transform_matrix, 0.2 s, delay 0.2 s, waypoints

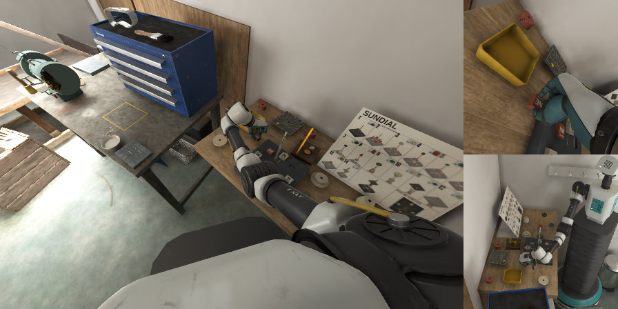R 567 -286 43, -24 -13 -96, 47 -88 0, 15, tips 15 25 124, 15 66 125, 7 44 68, -9 40 61, -21 40 55. Base. Camera 64 -20 679, 55 -14 -82, -25 -97 0
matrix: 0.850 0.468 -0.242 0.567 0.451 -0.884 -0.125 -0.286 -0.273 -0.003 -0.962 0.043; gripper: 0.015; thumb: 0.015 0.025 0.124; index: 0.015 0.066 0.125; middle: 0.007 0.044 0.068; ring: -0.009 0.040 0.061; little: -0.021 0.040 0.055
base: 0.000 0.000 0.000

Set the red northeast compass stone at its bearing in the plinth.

matrix: 0.595 0.788 -0.157 0.562 0.769 -0.615 -0.173 -0.295 -0.233 -0.018 -0.972 0.122; gripper: 0.001; thumb: 0.016 0.044 0.119; index: 0.018 0.047 0.119; middle: 0.007 0.044 0.064; ring: -0.010 0.041 0.057; little: -0.021 0.041 0.052
